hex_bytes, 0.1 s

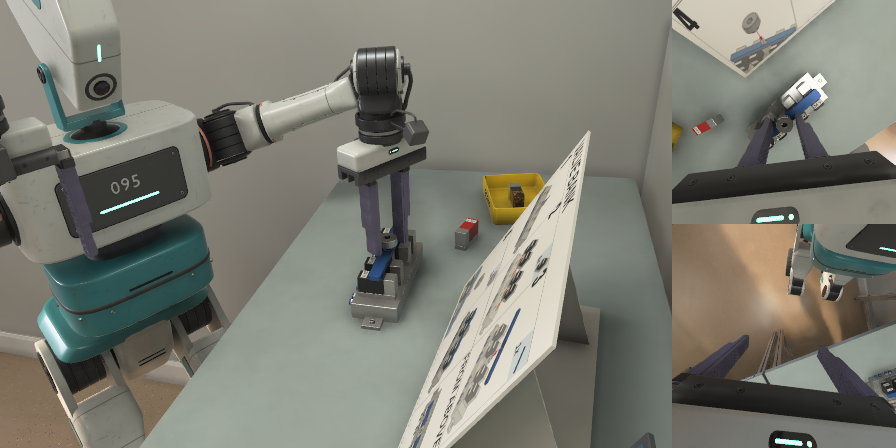R -396 339 585, 0 100 0, 77 0 64, 128. L 38 450 775, 0 100 0, -79 0 -61, 43. Base. Camera 532, -4 47 88, 100 9 0

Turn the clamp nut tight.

8008008008008008000007FA8057FC7F47FC51BA9F800800800
